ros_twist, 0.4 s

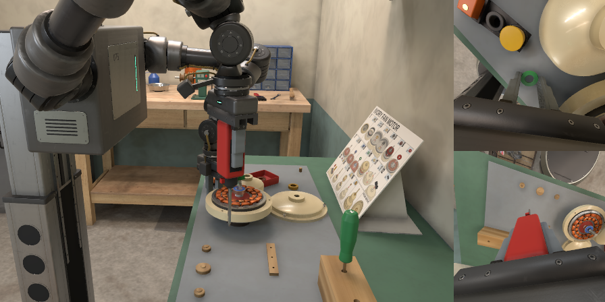R 417 -261 294, 0 0 -100, -54 84 0, 42. L 344 121 33, 0 0 -100, 73 -69 0, 30. Base. Camera 463 -956 539, -7 95 -32, 100 8 2

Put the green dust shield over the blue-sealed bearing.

right_twist: {linear: {x: 0.000, y: 0.000, z: 0.000}, angular: {x: 0.00, y: 0.00, z: 0.00}}
right_gripper: {position: 0.030}
left_twist: {linear: {x: 0.009, y: -0.015, z: 0.159}, angular: {x: 0.00, y: 0.01, z: 0.02}}
left_gripper: {position: 0.021}
cmd_vel: {linear: {x: 0.000, y: 0.000}, angular: {z: 0.000}}
